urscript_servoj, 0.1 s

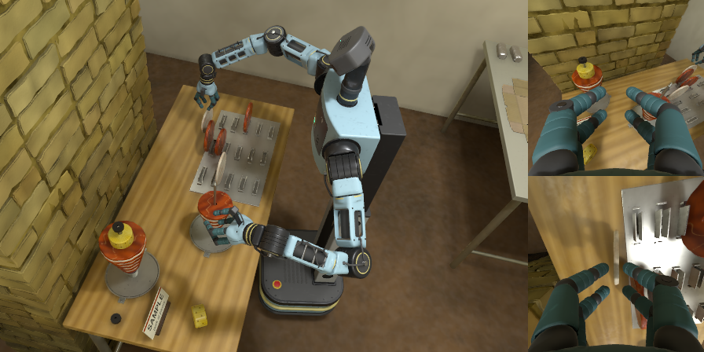R joints 84 53 -111 64 98 -65 -151, 535 -413 159, 0 0 -100, -95 32 0, 18, tips 18 -17 131, 19 17 131, -19 17 131, -19 -17 131. L joints -19 51 49 120 97 -73 60, 451 386 441, 72 -49 -48, -57 -83 0, 26, tips 19 21 131, 19 -21 131, -19 -21 131, -19 21 131. Torso joints 852. Base. Camera 421 1056 1531, -8 -61 -78, -99 0 10
servoj([1.4642, 0.9185, -1.9381, 1.1230, 1.7188, -1.1325, -2.6307]) # right
rq_move(215) # right
set_thumb([0.018, -0.017, 0.131]) # right
set_index([0.019, 0.017, 0.131]) # right
set_middle([-0.019, 0.017, 0.131]) # right
set_ring([-0.019, -0.017, 0.131]) # right
servoj([-0.3376, 0.8845, 0.8483, 2.0957, 1.6902, -1.2704, 1.0434]) # left
rq_move(196) # left
set_thumb([0.019, 0.021, 0.131]) # left
set_index([0.019, -0.021, 0.131]) # left
set_middle([-0.019, -0.021, 0.131]) # left
set_ring([-0.019, 0.021, 0.131]) # left
set_torso([0.852])
set_base([0.000, 0.000, 0.0000])

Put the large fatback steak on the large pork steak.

servoj([1.4328, 0.8996, -1.9352, 1.0907, 1.7233, -1.1088, -2.6425]) # right
rq_move(214) # right
set_middle([-0.019, 0.018, 0.131]) # right
set_ring([-0.019, -0.018, 0.131]) # right
set_base([0.000, 0.000, -0.0002])
